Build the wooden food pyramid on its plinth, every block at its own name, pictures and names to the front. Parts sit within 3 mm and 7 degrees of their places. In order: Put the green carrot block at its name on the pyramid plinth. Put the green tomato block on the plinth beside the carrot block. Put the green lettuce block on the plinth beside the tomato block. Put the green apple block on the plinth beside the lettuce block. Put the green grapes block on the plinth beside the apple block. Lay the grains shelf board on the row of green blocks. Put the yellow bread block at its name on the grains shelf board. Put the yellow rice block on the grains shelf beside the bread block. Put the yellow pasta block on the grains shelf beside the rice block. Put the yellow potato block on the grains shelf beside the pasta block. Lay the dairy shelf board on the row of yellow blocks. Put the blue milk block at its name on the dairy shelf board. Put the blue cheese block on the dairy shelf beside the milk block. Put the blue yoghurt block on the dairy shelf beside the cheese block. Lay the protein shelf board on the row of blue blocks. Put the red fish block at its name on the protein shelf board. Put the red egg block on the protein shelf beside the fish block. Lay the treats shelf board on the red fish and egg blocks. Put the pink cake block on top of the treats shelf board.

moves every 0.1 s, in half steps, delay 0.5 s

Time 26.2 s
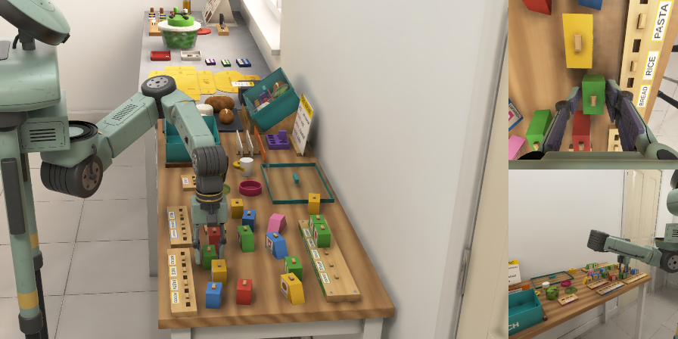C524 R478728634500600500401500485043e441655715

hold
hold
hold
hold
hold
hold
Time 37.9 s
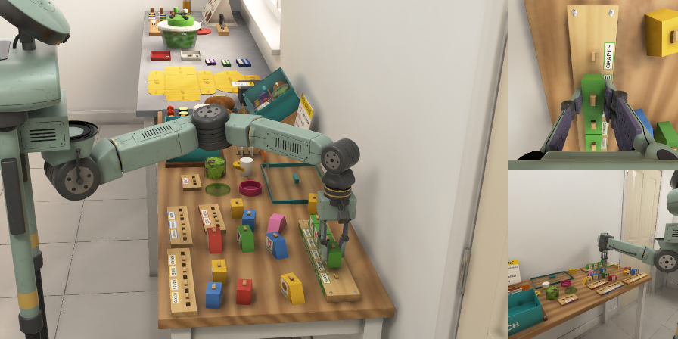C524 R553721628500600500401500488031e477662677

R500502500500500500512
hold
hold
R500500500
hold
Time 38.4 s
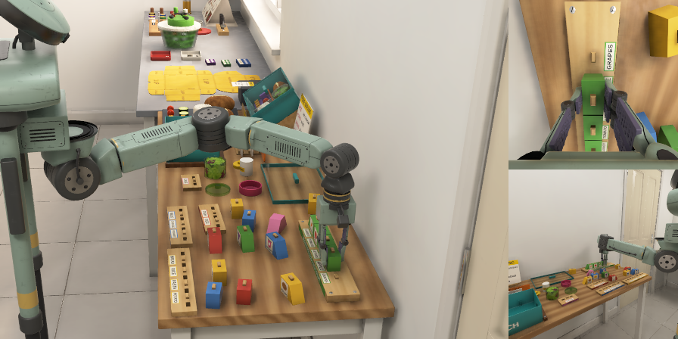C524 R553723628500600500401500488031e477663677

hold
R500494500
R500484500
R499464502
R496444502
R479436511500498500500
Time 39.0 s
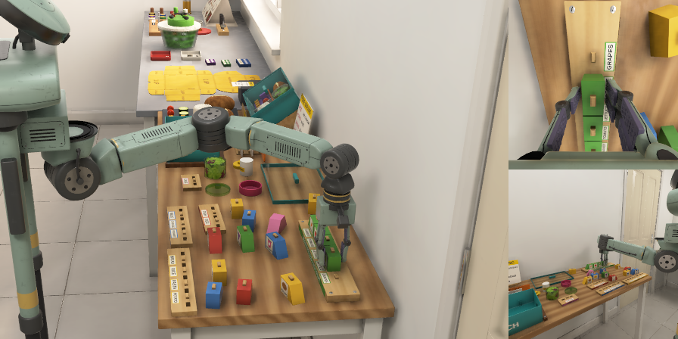C524 R553723628500600500401500488043e477663677

R453446528
R431468545500496500500
R419484554500494500500
R413496555499494502500
R409500555499494502500
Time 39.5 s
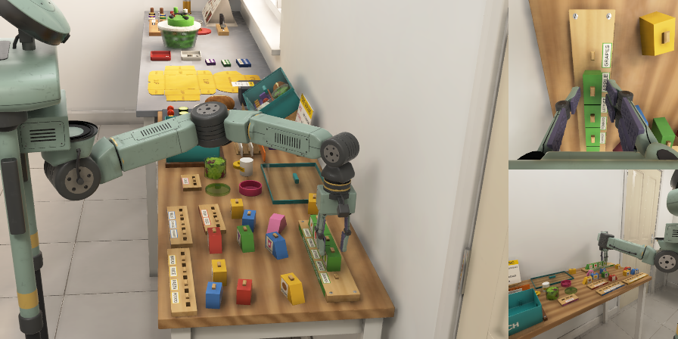C524 R552714628500600500401500488043e477660677

R411502554499494502500
R410500556501494503500
R409500557501494503500
R411502554499494502500
R419510549499494502500
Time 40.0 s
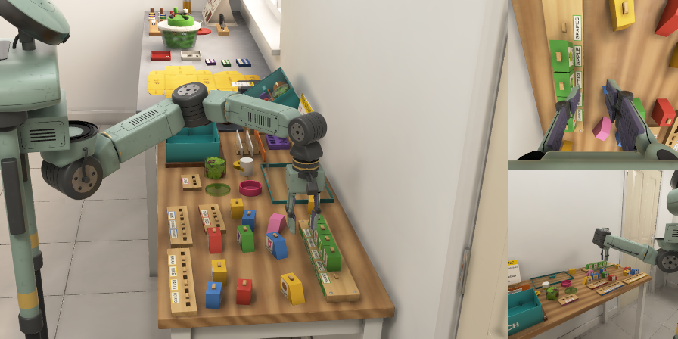C524 R533708640501600500401501484043e464653695

R429522544501494503500
R447530533
R473530518
R491522506
R498510499
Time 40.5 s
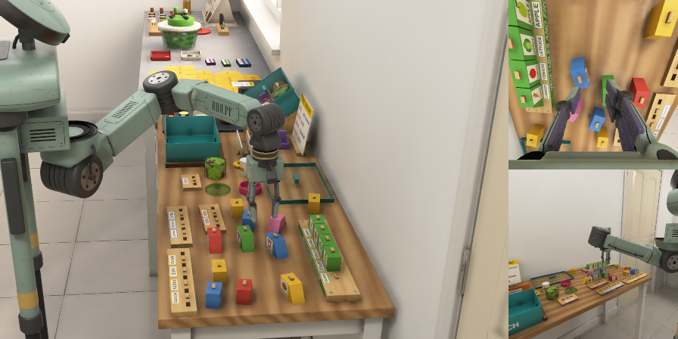C524 R509709654501600500402501478043e443651713

hold
hold
hold
R500512500500498500500
R500524500
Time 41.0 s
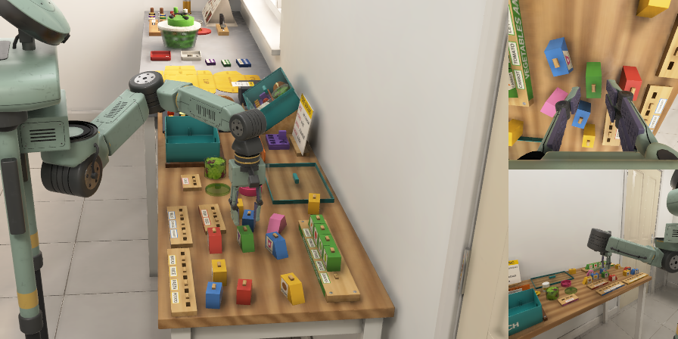C524 R500715660500600500403500476043e432653719

R500538500498498499500
R500546500
R500544500
R500536500
R500524500
R500514500
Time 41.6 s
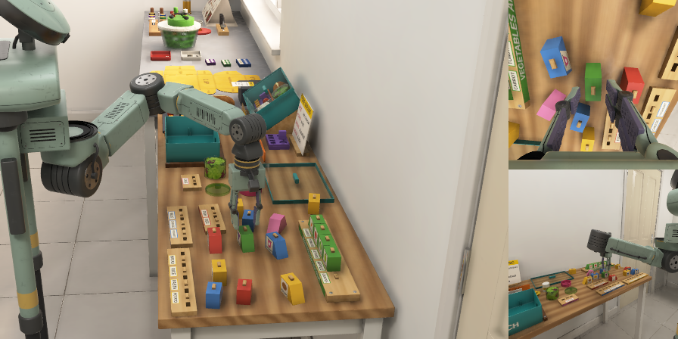C524 R500718660500600500403500476043e432654719

R500506500
R500502500
hold
R500500500500500500460
R500500500500500500460
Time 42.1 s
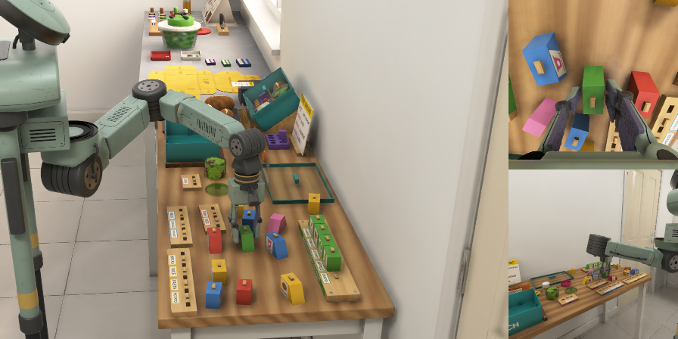C524 R500727660500600500403500475043e433659721

R500500500500500500460
R500500500500500500463
hold
hold
hold
hold
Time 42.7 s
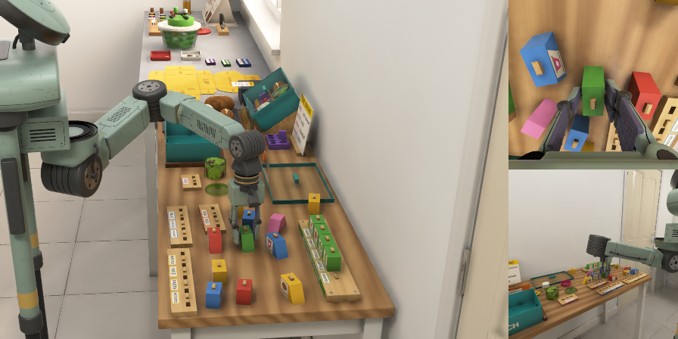C524 R500728660500600500403500475036e433660721

hold
hold
R500488500
R500472500
R500444500502500501500
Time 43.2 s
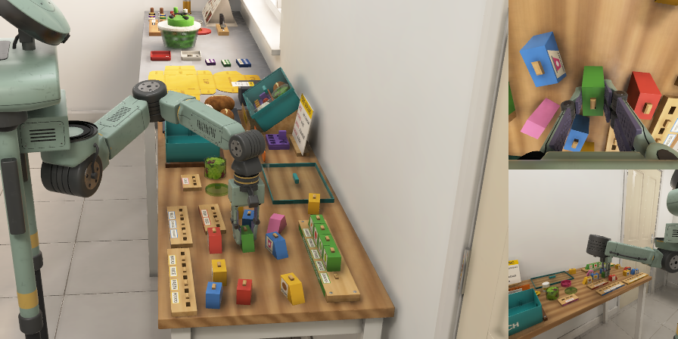C524 R500728660500600500403500475031e433660721

R501424498e501470491
R513414489
R528422477499502502500
R550446456500504500500
R569472439500504500500
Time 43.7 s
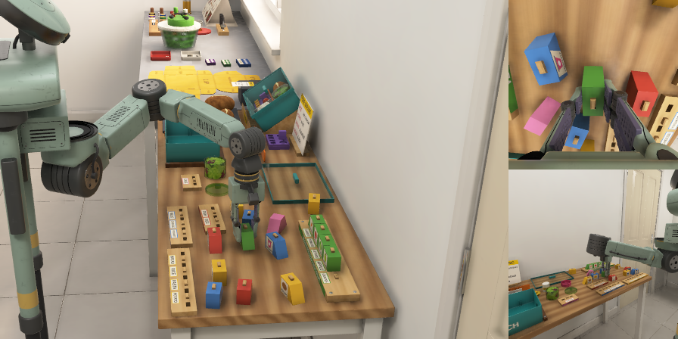C524 R500725660501600500403500475031e433658720

R580488429500506500500
R583498429
R584500427499506497500
R583502429499506497500
R583502429499506497500
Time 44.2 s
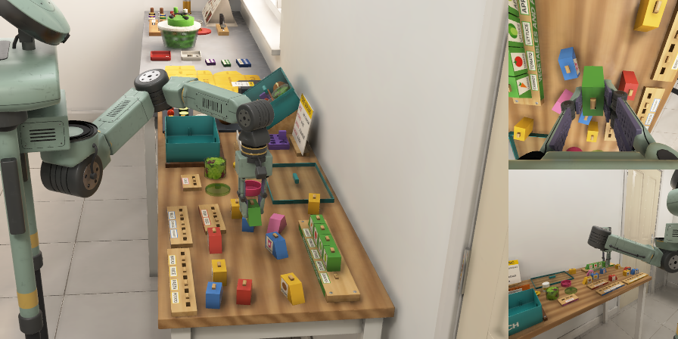C524 R506706655500600500403500476031e438651715

R583502429501506498500
R585502430
R582504430499504497500
R577510434499506497500
R566516444
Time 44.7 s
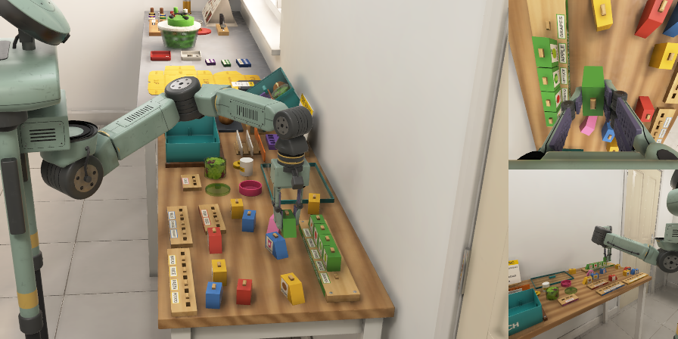C524 R527705636499600500402499481031e461651697

R545524464
R522524483499502497500
R508516498
hold
R500502500
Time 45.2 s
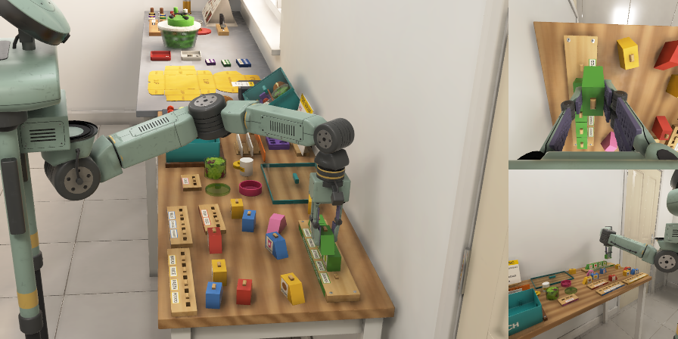C524 R549705618499600500401499486031e477654672

hold
hold
hold
R501508498
R501518498
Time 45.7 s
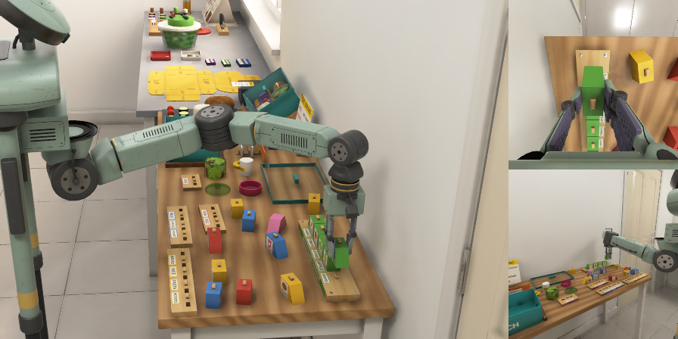C524 R555710613500600500401500487031e481657664

R501530498
R500538500501498498500
R500540500
R500538500500500500500
R499528502
R499518502
R500514500
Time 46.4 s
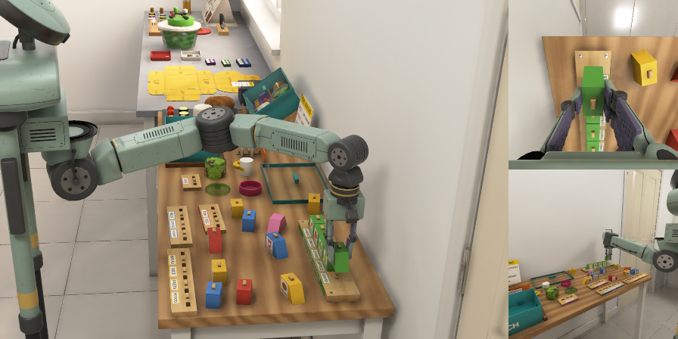C524 R555713613500600500401500487031e481659664

R500512500
R500508500
hold
hold
R502504501500500500512
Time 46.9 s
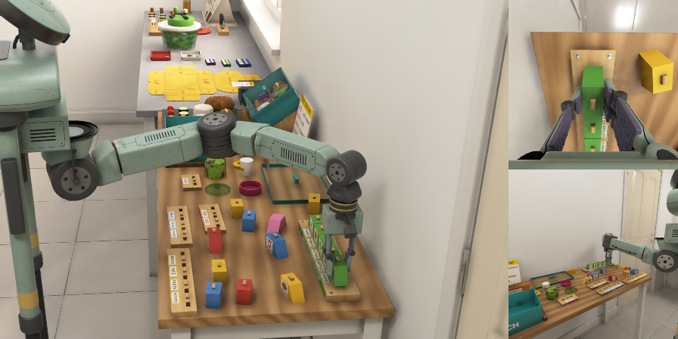C524 R555722613500600500401500487031e482663666

hold
R500502500
hold
hold
hold
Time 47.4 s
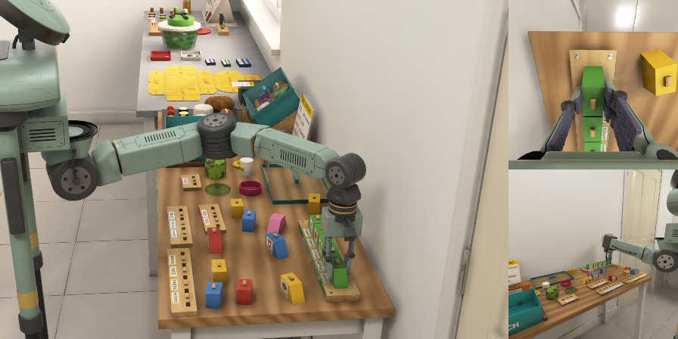C524 R555723613500600500401500487031e482663666

R500494500
R500480500
R497460501
R491438499
R469436500500500500525
R434448500
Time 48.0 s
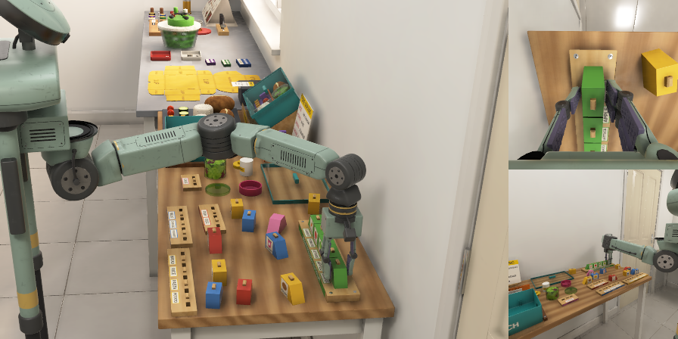C524 R555723613500600500401500487043e482664666

R407472502
R393490503
R390498501501498503500
R385500501
R389500503
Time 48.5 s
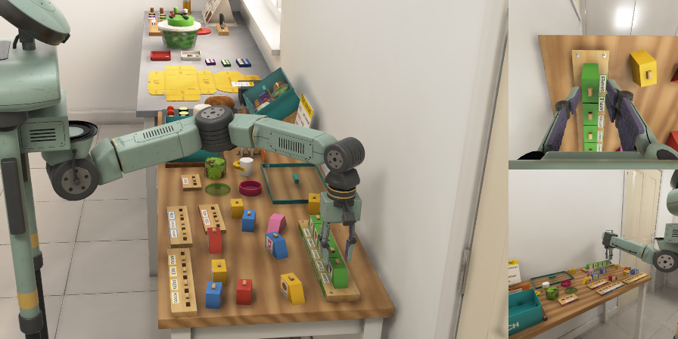C524 R552712613501600500401501487043e480658667

R387502502
R388502500
R388500500
R385500501
R387502502499498502500e477522538
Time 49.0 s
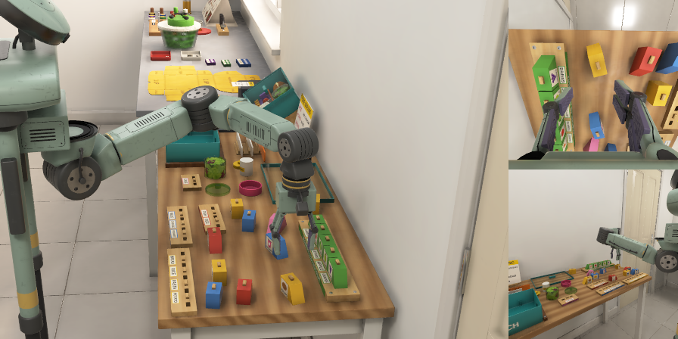C524 R525708613501600501401501486068e470651685

R390502501e482528534
R390502501e480510525
R394508501
R406520501
R432528501
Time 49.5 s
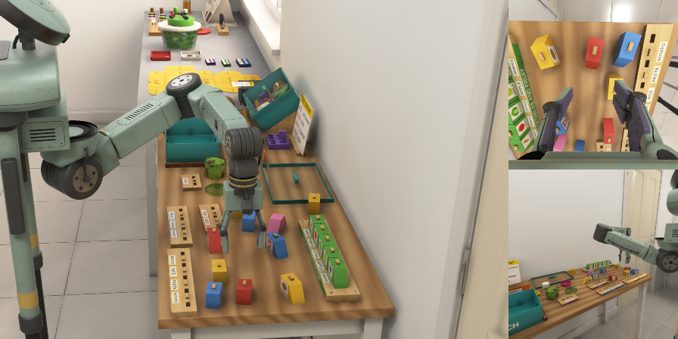C524 R496708613501600501401501486068e460647696

R462530501
R485524498
hold
hold
hold
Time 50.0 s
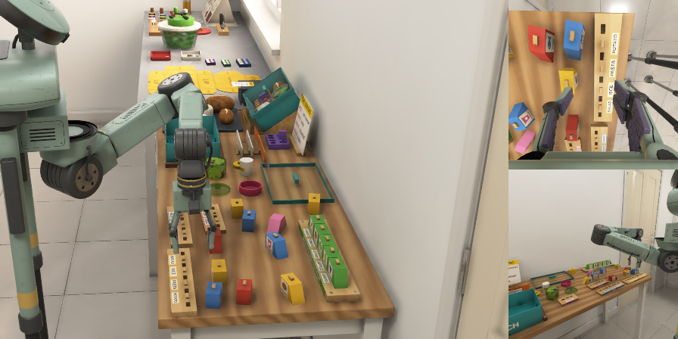C524 R468710614501600500401501486068e454649703

hold
hold
hold
R503502499
hold
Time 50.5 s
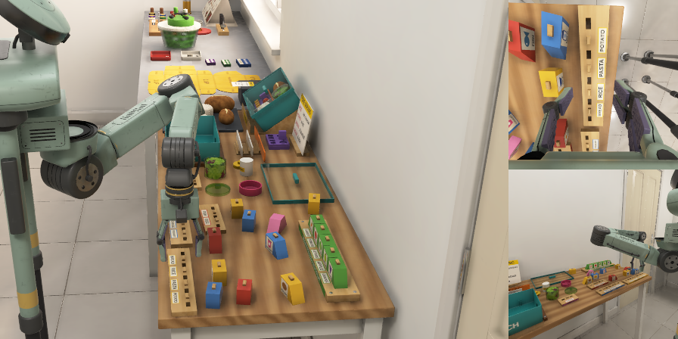C524 R463715614500600500401500485068e454650703

R500500500
hold
R500502500
R500514500
R498528499
R498546499
R500556500
R500556500
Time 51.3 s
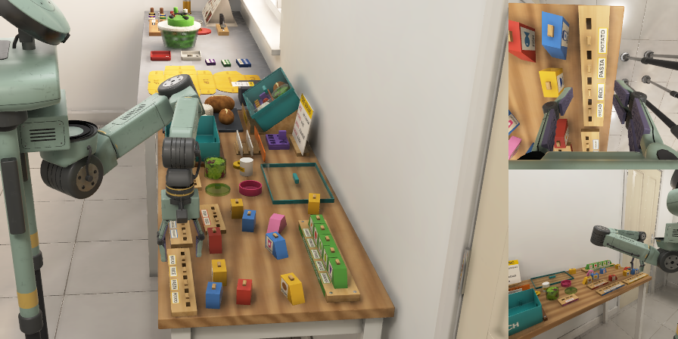C524 R463715614500600500401500485068e454650703

R500544500
R500530500
R500516500
R500508500
hold
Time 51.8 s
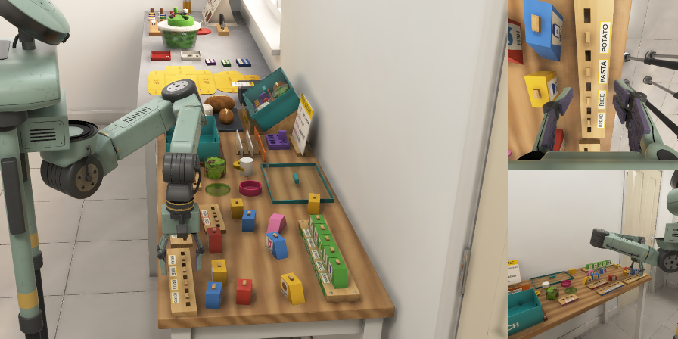C524 R463725614500600500401500485068e456654703

hold
R500498500500500500460
R500498500500500500460
R500500500500498500460
R500500500500498500460
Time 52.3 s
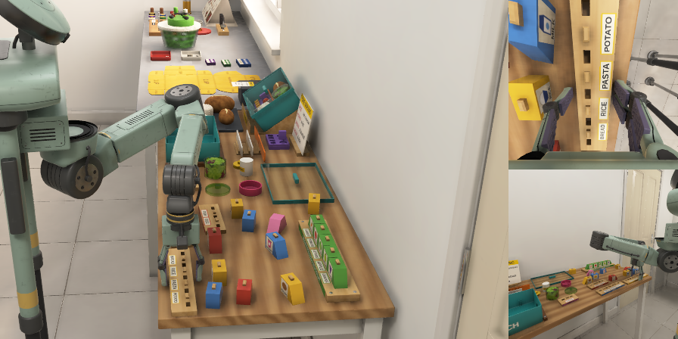C524 R463731613500600500401500485068e458657703

R500500500500500500460
R500500500500500500490
R500500500500500500490
R500500500500500500490
hold
hold
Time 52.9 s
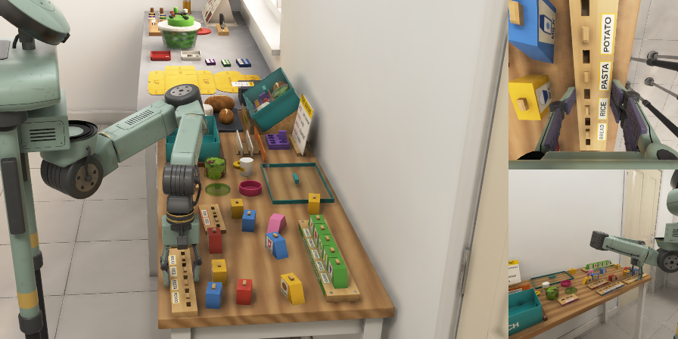C524 R463731613500600500401500485056e458656703

hold
hold
R500486500
R500470500
R500440500
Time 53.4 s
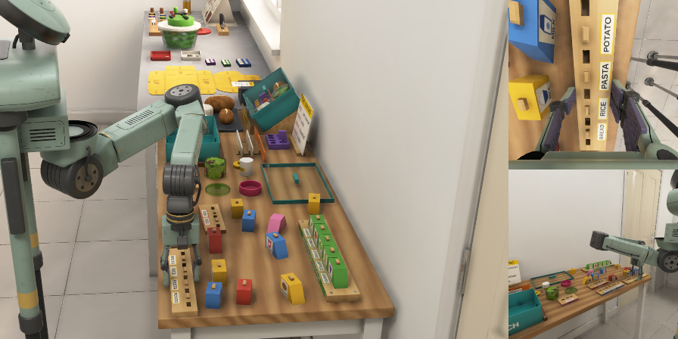C524 R463731613500600500401500485055e458656703

R503418502
R519412507
R541422513
R570448524
R594474534502502501500
R606492538
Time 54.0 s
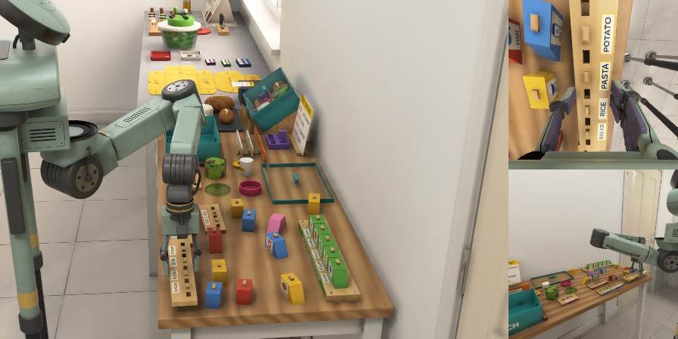C524 R463722613500600500401500485055e456654703

R612498539
R610500538
R607500539
R607500539499502497500
R610500538
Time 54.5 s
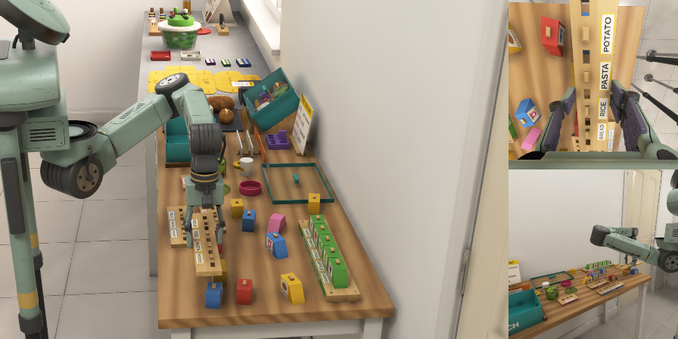C524 R479708619499600500401499486055e452650705

R608502537
R610502538
R602502536
R591502531
R566506521
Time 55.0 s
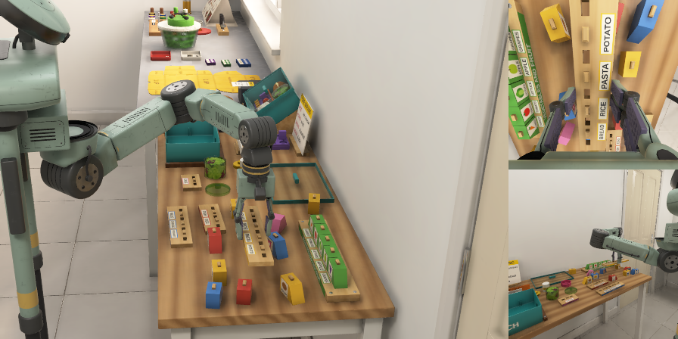C524 R507708630499600500401499487055e456654704

R543510514
R519508507501502498500
R506502501
hold
hold
